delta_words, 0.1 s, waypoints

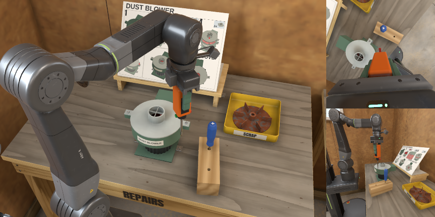R 36 677 716, 0 100 0, 40 1 -91, 42. Base. Camera 997, -2 70 71, 100 3 0

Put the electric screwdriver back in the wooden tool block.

R right 60 down 30 near 50 cw 17 close 10 B500500500
